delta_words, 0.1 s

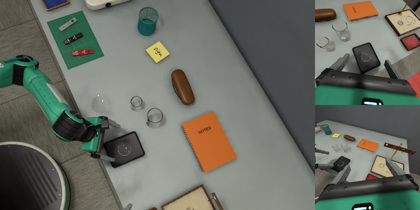R 89 954 -29, 58 52 63, 80 -20 -57, 110. L -12 1108 227, 66 75 -8, -13 0 -99, 110. Camera 1218, 12 94 32, 99 -13 0

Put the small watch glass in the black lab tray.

R right 0 tipaway 0 L left 9 up 8 away 1 tipaway 0
